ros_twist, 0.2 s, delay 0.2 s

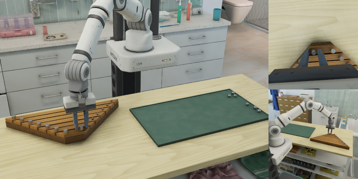R 573 -439 66, 0 0 -100, -1 -100 0, 26. Base. Camera 1626 -635 746, -83 32 -45, 36 93 1

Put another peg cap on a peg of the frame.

twist: {linear: {x: -0.025, y: 0.200, z: 0.065}, angular: {x: 0.00, y: 0.00, z: 0.18}}
gripper: {position: 0.026}
cmd_vel: {linear: {x: 0.000, y: 0.000}, angular: {z: 0.00}}
